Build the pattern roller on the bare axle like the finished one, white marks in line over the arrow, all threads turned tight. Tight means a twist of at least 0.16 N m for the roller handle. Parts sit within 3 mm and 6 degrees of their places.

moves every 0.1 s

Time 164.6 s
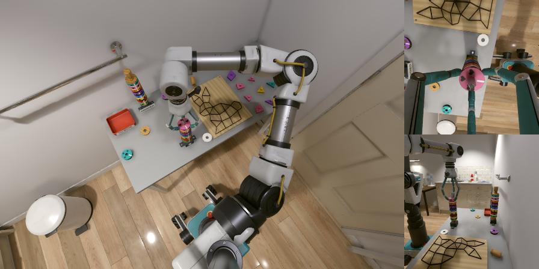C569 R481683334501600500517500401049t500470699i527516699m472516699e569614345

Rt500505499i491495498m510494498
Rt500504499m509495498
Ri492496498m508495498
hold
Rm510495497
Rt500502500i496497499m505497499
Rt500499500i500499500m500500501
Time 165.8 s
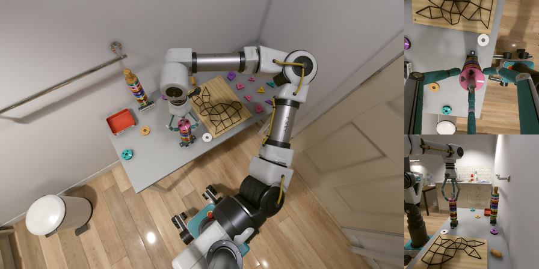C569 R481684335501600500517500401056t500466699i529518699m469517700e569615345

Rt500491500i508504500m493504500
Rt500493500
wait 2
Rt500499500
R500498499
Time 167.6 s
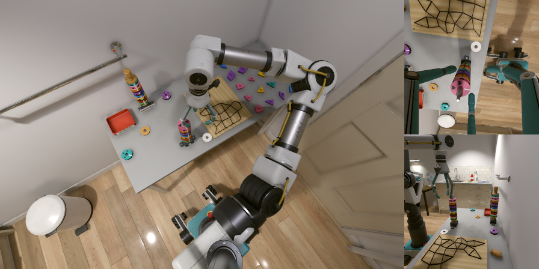C569 R497677336495600495517496402073t500457699i537521699m463521700e586620341

R534563502496500505500
R522570501496500505500e539547488
R511574500495500505500e529539489
R505574500496500505500e522533491
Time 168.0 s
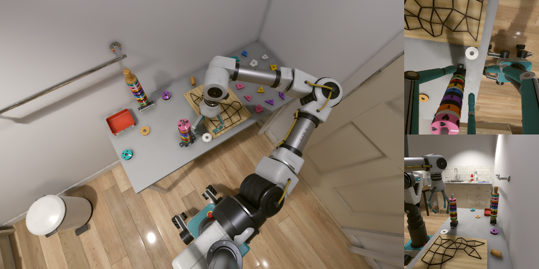C569 R504701336488599490518492402073t500457699i537521699m463521700e599636337

R502574499496500505500e516529493
R501566499
R501552499
R500533499500500501500
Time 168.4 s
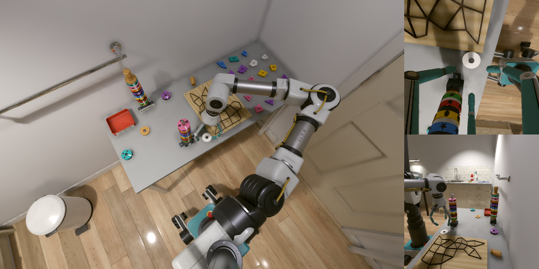C569 R504722336485598487518490402073t500457699i537521699m463521700e602644336

hold
hold
hold
hold
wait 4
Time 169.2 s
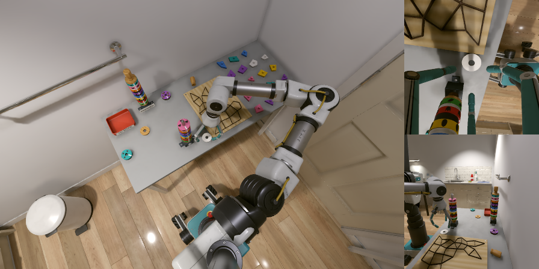C569 R504725337485598487518490402073t500457699i537521699m463521700e603645336

R499510498
R498520498500500501500
R498527498
R499525498e500511500
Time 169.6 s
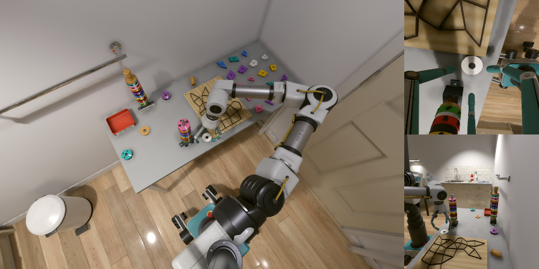C569 R503731336484598487518490402073t500457699i537521699m463521700e602646337

R500519498
R500514498
hold
hold
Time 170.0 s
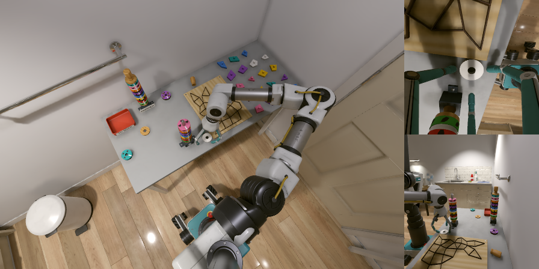C569 R503736336484598487518490402073t500457699i537521699m463521700e602648337

hold
Rt500503500i498499500m503499500
Rt500505500i496498500m505498500
hold
Rt500505501i496497501m504497500
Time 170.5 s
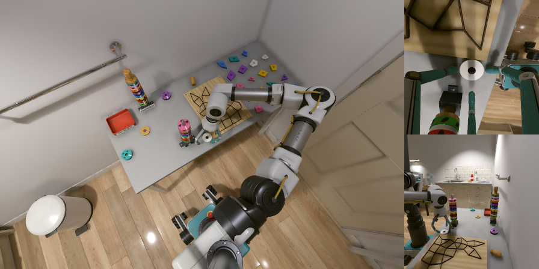C569 R503736336484598487518490402065t500461699i534520699m467519700e602648337

Rt500505501i496497501m504497500
Rt500504500
Rt500503499i497498499m503498499
Rt500507498i492495498m509495498
